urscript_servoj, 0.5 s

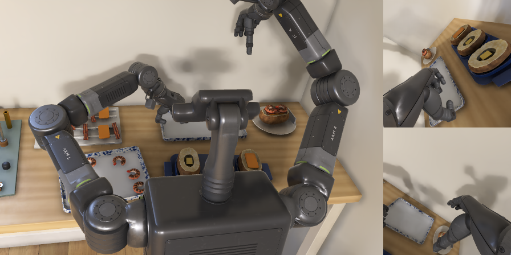R joints 133 31 -74 70 -98 103 -143, 560 -202 1227, 0 0 -100, 100 0 0, 96, tips 15 -12 123, 21 106 124, 4 106 125, -13 107 122, -28 104 102. L joints 103 28 -81 88 109 -67 -37, 518 3 942, 11 -1 -99, 6 100 0, 28, tips 16 -17 107, 16 -76 108, 6 -44 74, -10 -40 66, -21 -39 59. Torso joints 185. Base. Camera -430 213 1732, 74 -22 -63, -19 -98 11
servoj([2.3220, 0.5493, -1.2845, 1.2133, -1.7065, 1.7954, -2.4996]) # right
rq_move(0) # right
set_thumb([0.015, -0.012, 0.123]) # right
set_index([0.021, 0.106, 0.124]) # right
set_middle([0.004, 0.106, 0.125]) # right
set_ring([-0.013, 0.107, 0.122]) # right
set_little([-0.028, 0.104, 0.102]) # right
servoj([1.7982, 0.4847, -1.4131, 1.5373, 1.9020, -1.1620, -0.6379]) # left
rq_move(180) # left
set_thumb([0.016, -0.017, 0.107]) # left
set_index([0.016, -0.076, 0.108]) # left
set_middle([0.006, -0.044, 0.074]) # left
set_ring([-0.010, -0.040, 0.066]) # left
set_little([-0.021, -0.039, 0.059]) # left
set_torso([0.185])
set_base([0.000, 0.000, 0.0000])

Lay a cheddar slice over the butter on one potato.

servoj([1.7548, 0.5875, -1.3653, 1.2797, 1.9559, -1.2731, -0.9891]) # left
